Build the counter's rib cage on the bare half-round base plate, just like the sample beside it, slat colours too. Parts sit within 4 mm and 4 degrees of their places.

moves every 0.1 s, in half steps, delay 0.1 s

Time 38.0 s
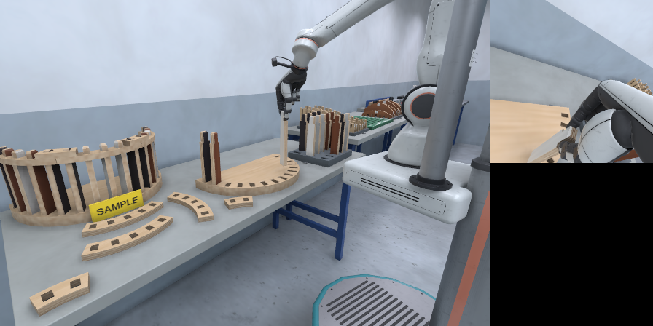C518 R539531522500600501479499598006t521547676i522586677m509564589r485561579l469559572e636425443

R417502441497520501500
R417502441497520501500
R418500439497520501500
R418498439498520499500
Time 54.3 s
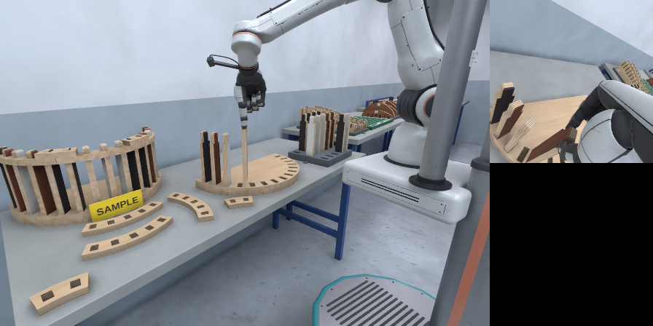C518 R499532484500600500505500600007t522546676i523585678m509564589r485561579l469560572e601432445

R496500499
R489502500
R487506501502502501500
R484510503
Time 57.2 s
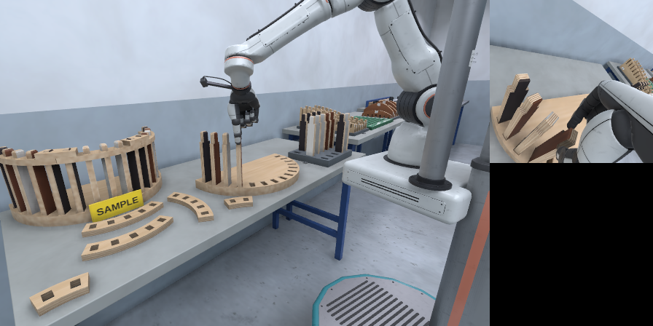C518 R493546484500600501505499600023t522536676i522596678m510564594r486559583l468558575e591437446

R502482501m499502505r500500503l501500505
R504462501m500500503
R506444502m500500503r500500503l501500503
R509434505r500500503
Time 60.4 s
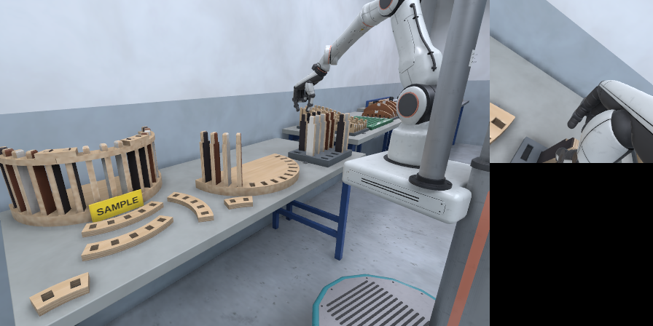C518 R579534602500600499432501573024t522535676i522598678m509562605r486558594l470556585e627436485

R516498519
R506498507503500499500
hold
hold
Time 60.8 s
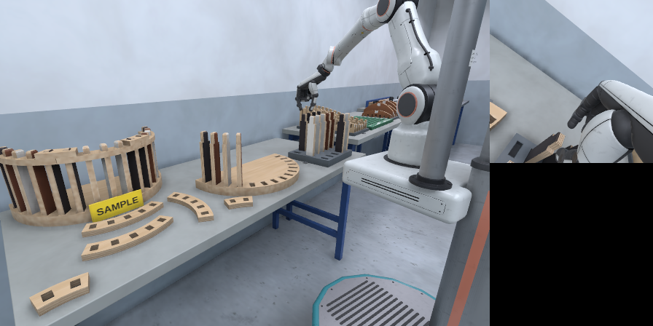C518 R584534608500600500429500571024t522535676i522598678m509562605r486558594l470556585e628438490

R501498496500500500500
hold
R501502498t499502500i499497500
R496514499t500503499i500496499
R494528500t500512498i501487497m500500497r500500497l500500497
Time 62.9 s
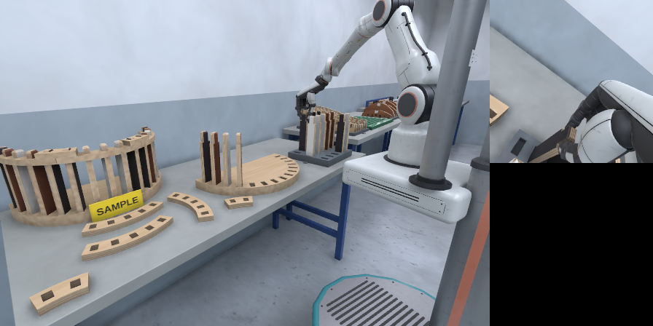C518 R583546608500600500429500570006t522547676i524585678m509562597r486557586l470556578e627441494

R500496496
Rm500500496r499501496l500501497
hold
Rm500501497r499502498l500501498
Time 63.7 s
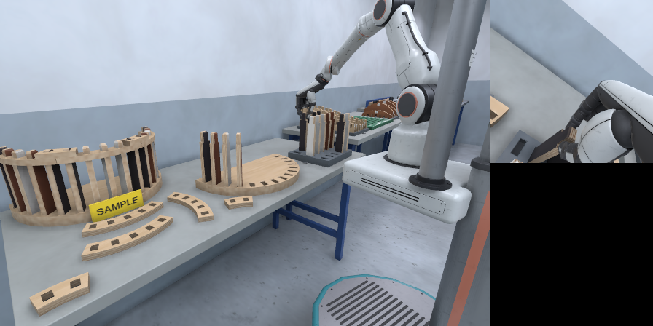C518 R582544608500600500429500571006t521547676i523585677m509563589r486560580l469559572e627440492

R493434489
R481448478498504499500
R464468459498508499500
R450486440500510500500
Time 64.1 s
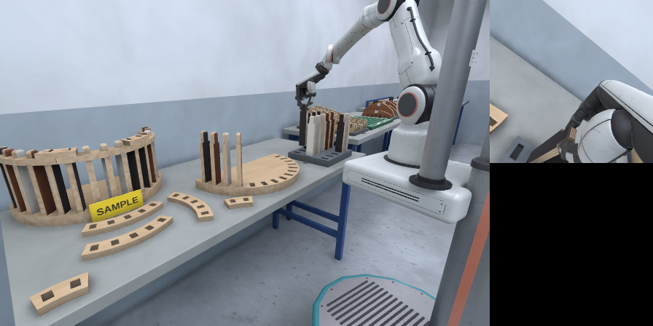C518 R581531606500600500430500572007t521547676i523585677m510564589r486560580l469559572e627437487

R445496426500510500500
R444500415498512499500
R448500410498512499500
R451500409500512500500
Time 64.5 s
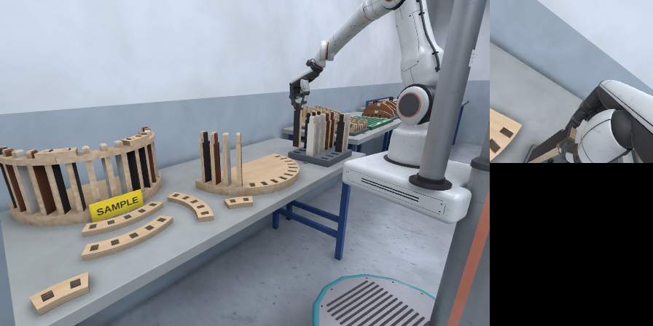C518 R569529590500600500437500577007t521547676i523585677m510564589r486560580l469559572e625431474

R454500408498512499500
R452500407498512499500t504527491r500501499
R452500407498514499500
R452500407498514499500
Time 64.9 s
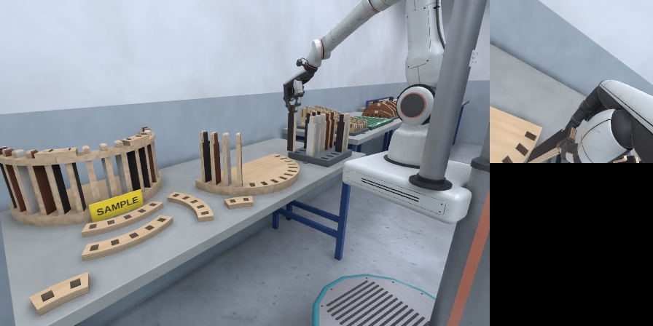C518 R558530570500600501444500583007t521547676i523585677m510564589r486561580l469559572e627427460

R453500410498514499500
R454502408497514501500
R453502410497512501500t504526491i503476491
R453500410496512499500
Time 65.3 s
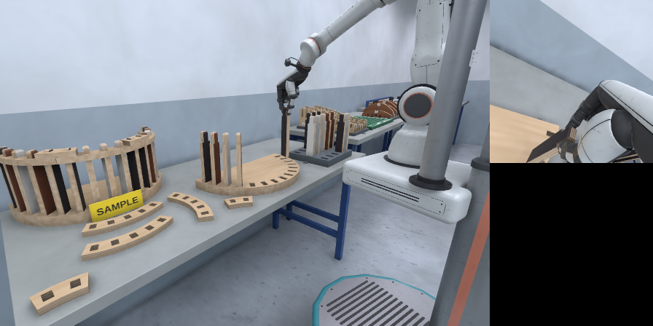C518 R546530550500600501453499588007t522547676i523585677m510564589r486561579l469560572e630425450

R453500410496514499500
R454502408497514501500
R452502407497512501500
R453500410496512499500
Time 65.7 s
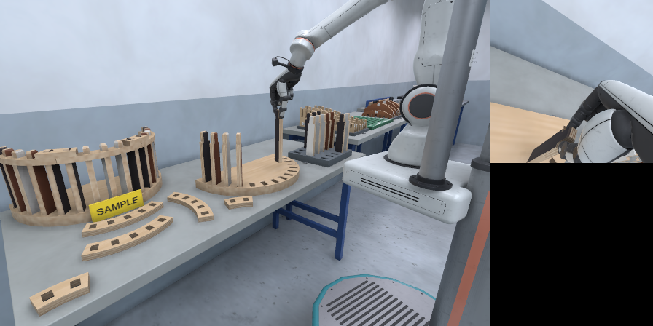C518 R535530530500600501463499593007t522547676i522585677m510564588r486561579l469560572e632425446

R452500411496514499500
R451500409496514499500
R453502410496512499500
R453502410496512500500
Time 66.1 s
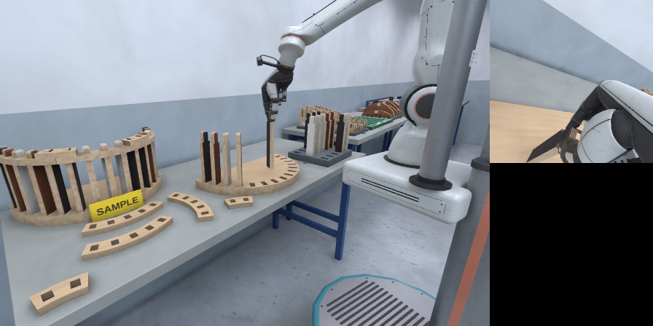C518 R524530510500600501472499596007t522547676i522585677m510564588r486561579l469560572e629425446

R454500417496512500500
R461502423496512499500
R469502441496508499500
R480500463496506499500
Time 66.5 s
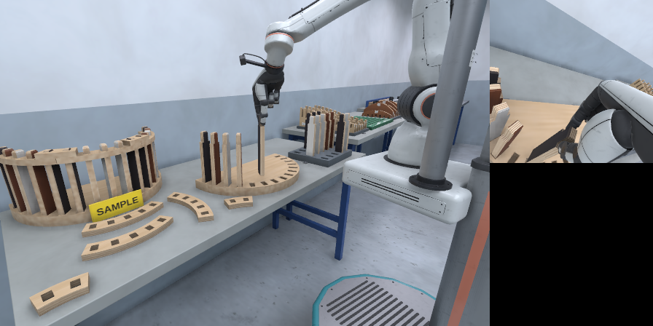C518 R514530491500600501481499598007t522547676i522585677m510564588r486561579l469560572e621426445

R491498479
hold
hold
R502498501
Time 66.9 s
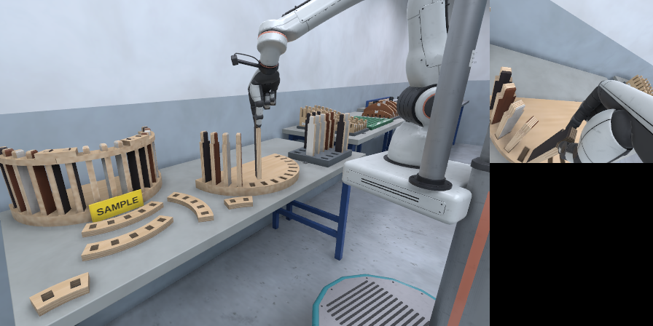C518 R511531485501600501484500599007t522547676i522585677m510564588r486561579l469560572e618427445

hold
hold
R503500503t503525492i504477492
hold
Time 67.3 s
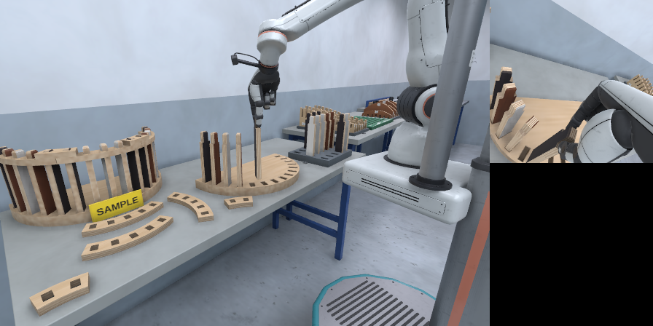C518 R511531485501600500484500599007t522547676i522585677m510564588r486561579l469560572e618427445

hold
hold
R496500499t502522493i503478492
R490502498502500501500i503479492
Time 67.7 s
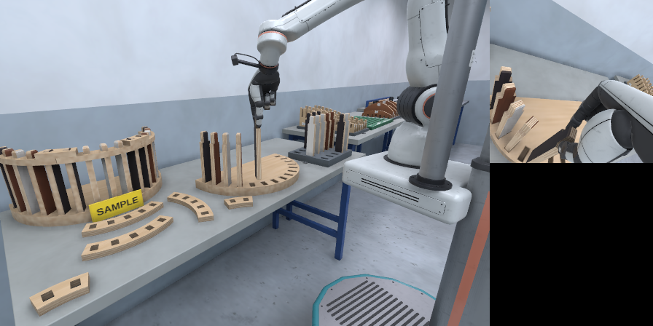C518 R511531485501600500484500599007t522547676i522586678m510564588r486561579l469560572e618427445

R485508499t502521493
R484512498502500501500
R485512499
R487512500503498503500t503523492i504478492
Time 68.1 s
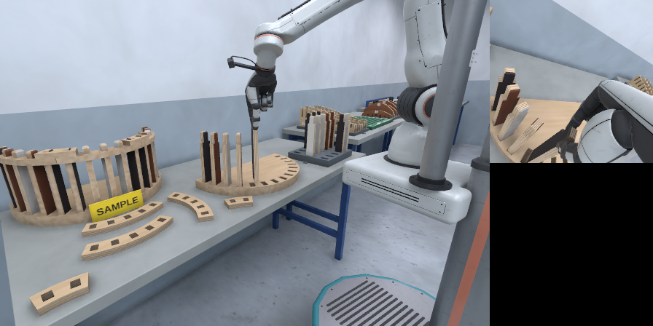C518 R507533485500600501484499599007t522547676i522586678m510564588r486561579l469560572e614428445

R492514499
R496512499
R498510499
R502512501
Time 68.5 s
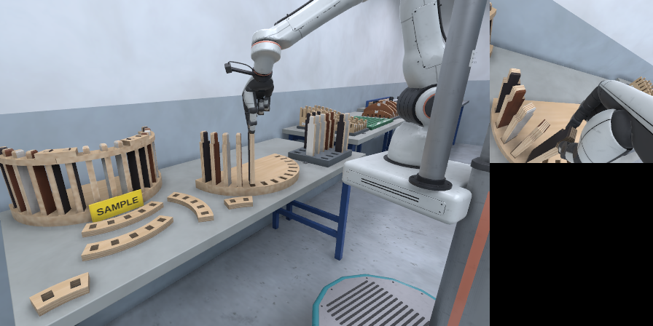C518 R505536485499600502483498599007t522547676i523586678m510564588r486561579l469560572e611428445

R502514501
R502514501
R502514501
R504516500t502524492i503477491
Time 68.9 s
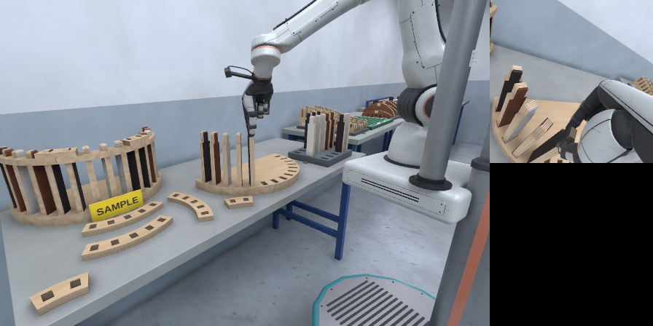C518 R505539485499600502483498598007t522547676i523586678m510564588r486561579l469560572e609429445

R504508500
R502502501
hold
Rt502525492i504476491
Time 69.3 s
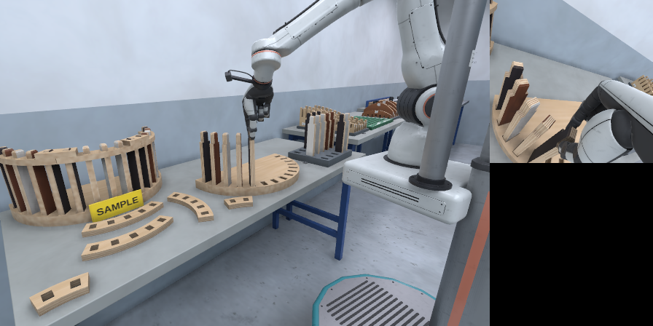C518 R505542485499600502483498599007t522547676i522586677m510564588r486561579l469560572e608429445

hold
hold
hold
R504496501
Rt503524492
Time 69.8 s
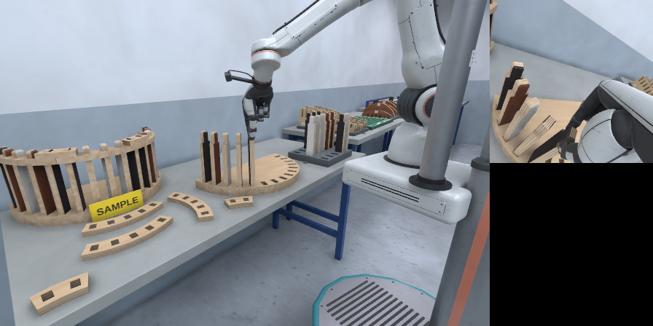C518 R505542485499600502483498598007t522547676i522586678m510564588r486561579l469560572e608429445

hold
Rt502523492i504477492
hold
R502504501
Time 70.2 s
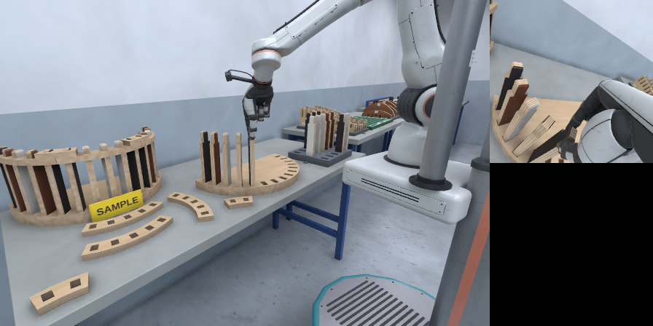C518 R505542485499600502483498598007t522547676i522586678m510564588r486561579l469560572e609429445

R502512501
R503518499t501512497i502488497
R503514499t500499500i500499500
R502508501i500501500
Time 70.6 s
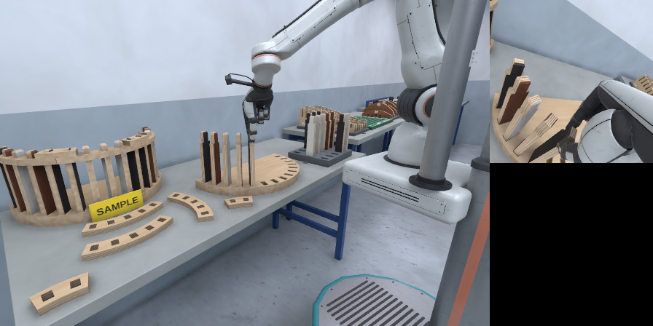C518 R505545485499600502483498598007t522547676i522587678m510564588r486561579l469560572e607429445

R502502501t500499500i500501500
Rt500499500i500502500
Rt500498500i500502500
Rt500490500i499509500m500498506r500498505l501498505
Rm500499506l500498504
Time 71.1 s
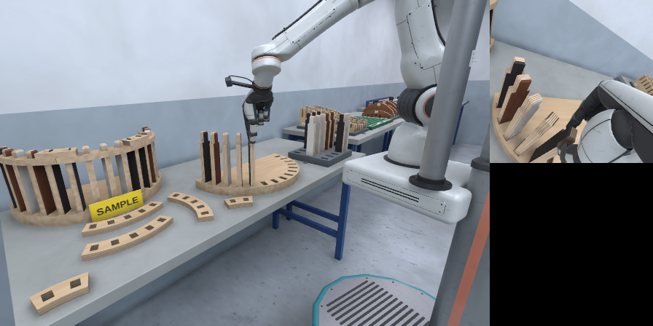C518 R505546485499600502483498598012t521543676i522590678m510564589r486561579l469559572e607430445

Rm499498511r500497510l501497508
Rm499500507l501499505
Rm499501506r500500505
Rm500500503r500500503l500500502
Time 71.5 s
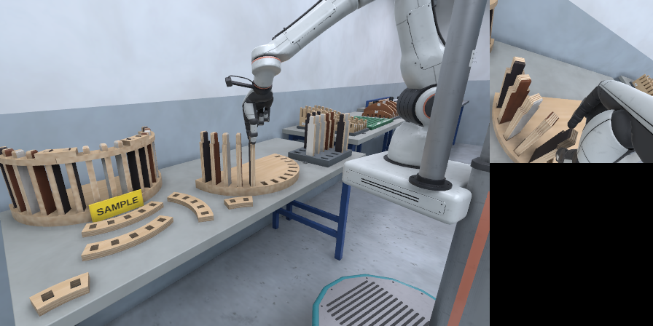C518 R505546485499600502483498598024t521535676i521598678m509562599r486558590l469556580e607430445

Rm500500503r500500503l500500502
Rm500500503l500500502
Rm500500503r500499502l501500502
Rm500500503l501500502
R502484501
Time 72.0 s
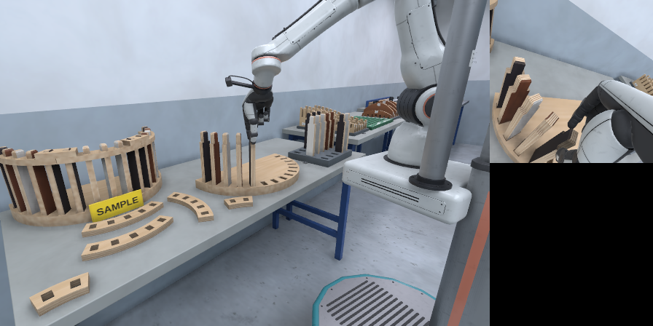C518 R505546485499600502483498598024t521535676i521599678m509562603r486557593l469556583e607430445

R502466501l500499501
R504448501
R507438505
R516448519501498498500
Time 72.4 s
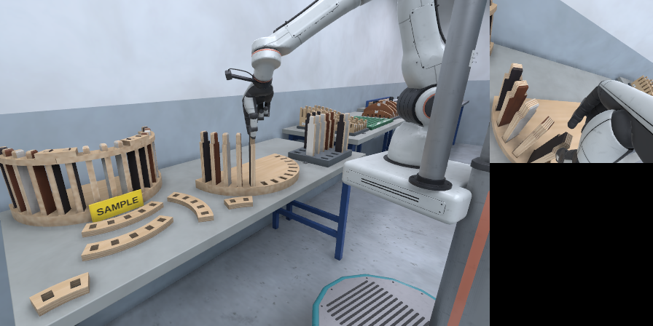C518 R505539485499600502483498598024t521535676i521599678m509562605r486557594l470555584e610429445

R527468536500496500500
R540488558500492500500
R551498575500490500500
R557500586500490500500
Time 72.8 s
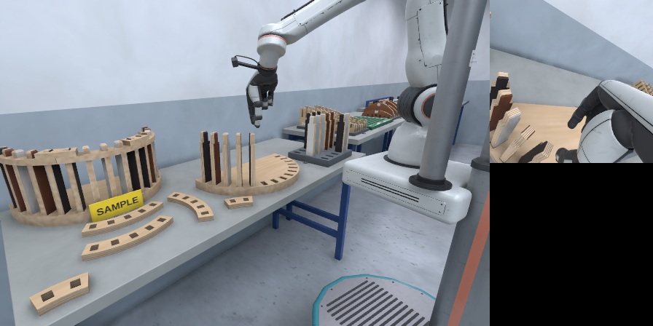C518 R510532493499600502479498598024t521535676i521599678m509562605r486557594l469555584e618427446

R559500586500488500500
R559500586502488501500
R561500587502490501500
R561500587502490501500
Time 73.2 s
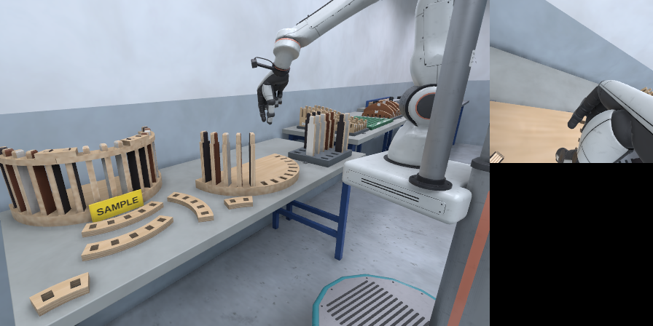C518 R522532512500600501470499596024t521535676i521599678m509562605r486557594l469555584e627425447

R561500589502488501500
R561498589502488501500
R561500589502490501500
R561500589502490501500
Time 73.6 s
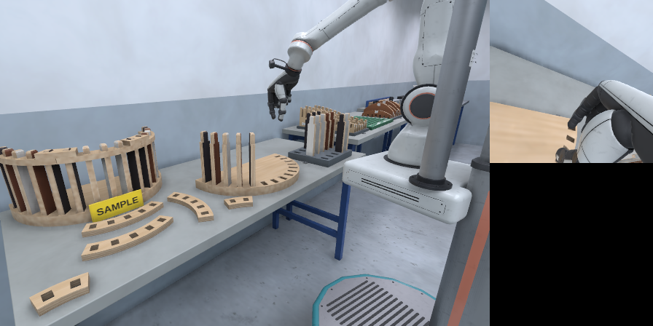C518 R536532531499600500462499592024t521535676i521599678m509562605r486557594l469555584e631425447

R561500589502490501500
R559498588502490501500
R559498588503488499500
R561500589503488499500
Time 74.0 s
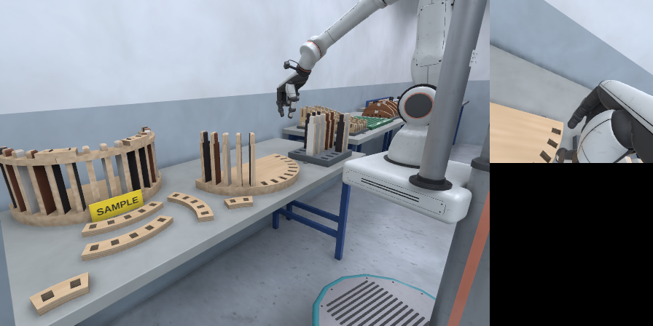C518 R548533551499600500454500589024t521535676i521599678m509562605r486557594l469555584e630425450

R561500589504488501500
R559500586502490501500
R561498589503490499500
R559498588503488499500
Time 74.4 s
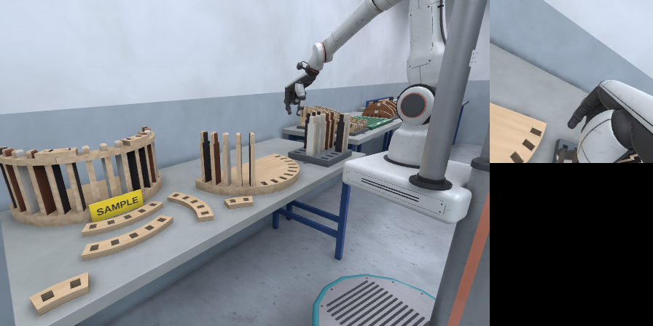C518 R562533570499600500446500584024t521535676i521599678m509562605r486557594l469555584e627427460

R559500586502488501500
R561500589502488501500
R561500589503488499500
R557498586503488499500
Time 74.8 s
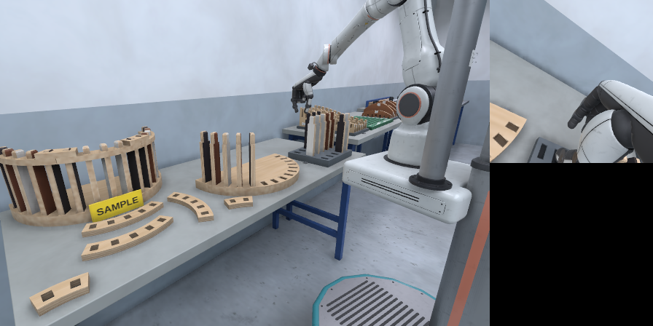C518 R575534590499600499439500579024t521535676i521599678m509562605r486557594l469555584e627431474

R558498584502490501500
R554498578502490501500
R547500569502490501500
R534498551
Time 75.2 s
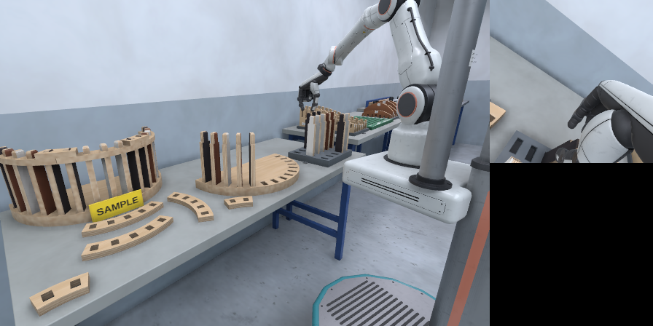C518 R587534609500600499432501573024t521535676i521599678m509562605r486557594l469555584e629439490

R524498533502496501500
R511496515
R503498503
hold
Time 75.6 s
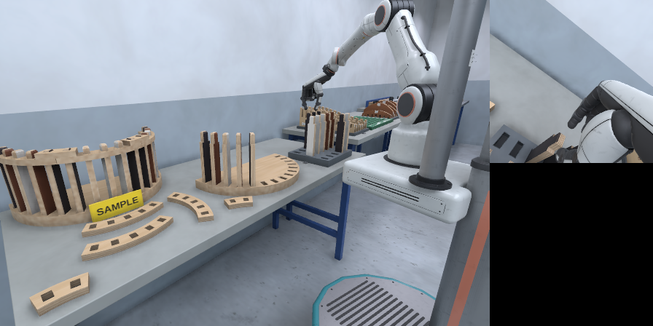C518 R593534618499600499429500570024t521535676i521599678m509562605r486557594l469555584e630444498

hold
hold
hold
R499498497
R498498495
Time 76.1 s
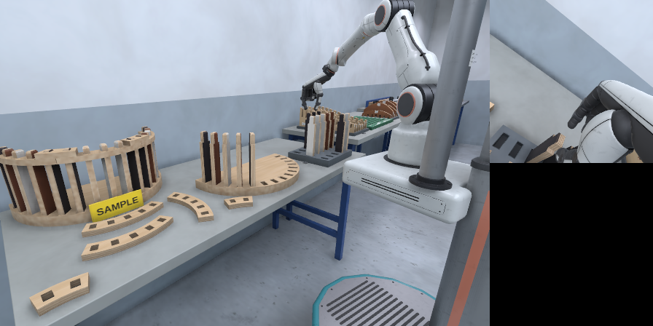C518 R593534618500600499429500570024t521535676i521599678m509562605r486557594l469555584e630444498

hold
hold
hold
R500512500i500498499
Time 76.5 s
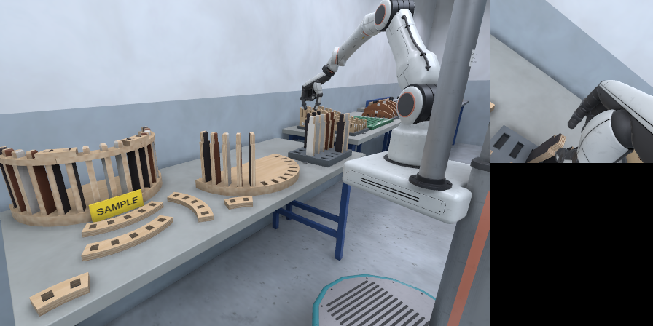C518 R592534617500600499429500570024t521535676i521599678m509562605r486557594l469555584e630443497

R501528503503500499500t501506499i501492498m500500499r500501499l501500499
R500540500t500502500i500497500m500500501r500501500l501500500
R501542498t500503500i500498500m500501500
R501538498t500510498i501491498m500500497r500500497l500501498
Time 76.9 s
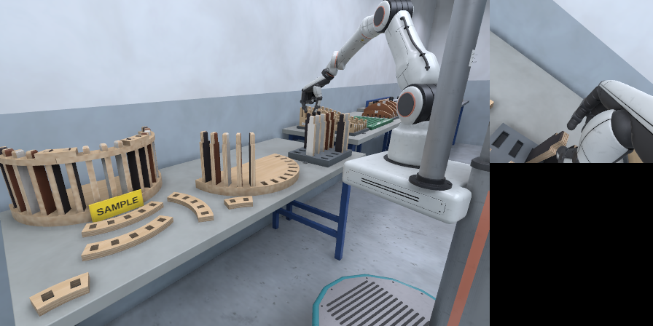C518 R592540618500600500429500570018t522538676i522594677m509561605r486557593l470555584e630444499

R500528500t499503500i499497500m500501500r499500500l500500501
R501516498t500506501i500494501m500500501l500500501
Rt500500501i500501501
Rt501514496i502487496m500500497r500500497l500500497
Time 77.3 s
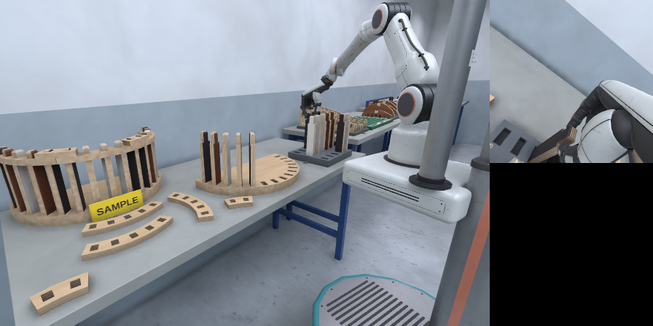C518 R592547618500600500429500570012t521543676i522590678m509562604r486557593l470556584e630446501

Rt500502500i500497500m500500501r500500501l501500500
Rt500503500i500498500m500500501r500500501
Rt501513497i502487497m500500498r500501498l500500499
Rt502524492i503477492m500499495r500500496l501500496
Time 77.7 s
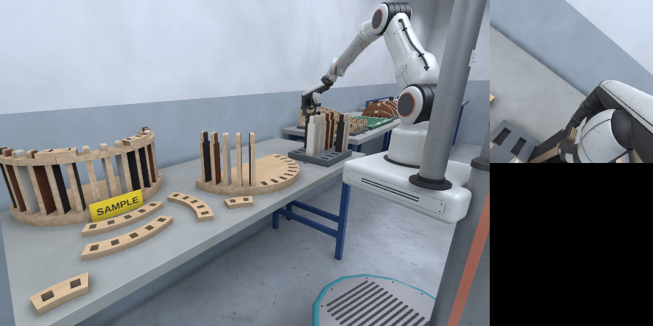C518 R592547618500600501429500570008t521545676i522588678m509562605r486557593l470556584e630446500

Rt503526491i504475490m500500495r500500496
R501494498t502527491i504474490m500500495r500500496l501501496
R501480496t503527491m500500496r500501496l501501496
R501462496m500500496r500501496
